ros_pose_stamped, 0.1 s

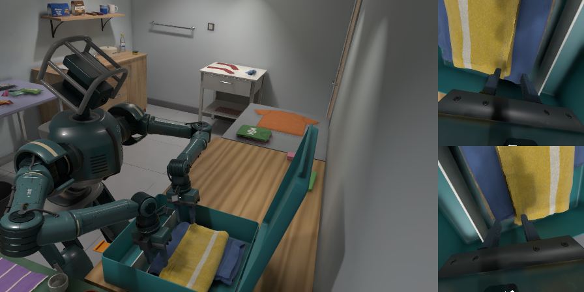R 440 -195 873, 21 2 -98, 98 0 21, 42. L 432 23 872, 20 -3 -98, -98 0 -20, 43. Base. Camera 812 -827 1646, -28 85 -45, 93 35 9
right_pose: {position: {x: 0.4398, y: -0.1951, z: 0.8728}, orientation: {x: 0.701, y: 0.705, z: 0.081, w: 0.069}}
right_gripper: {position: 0.0422}
left_pose: {position: {x: 0.4316, y: 0.0234, z: 0.8722}, orientation: {x: -0.703, y: 0.704, z: -0.080, w: 0.060}}
left_gripper: {position: 0.0428}
base: {forward: 0.0000, left: 0.0000, turn_left: 0.000}

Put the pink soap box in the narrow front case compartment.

right_pose: {position: {x: 0.4339, y: -0.1953, z: 0.9029}, orientation: {x: 0.703, y: 0.706, z: 0.070, w: 0.052}}
right_gripper: {position: 0.0463}
left_pose: {position: {x: 0.4256, y: 0.0232, z: 0.9013}, orientation: {x: -0.704, y: 0.705, z: -0.069, w: 0.050}}
left_gripper: {position: 0.0468}
base: {forward: 0.0000, left: 0.0002, turn_left: 0.000}
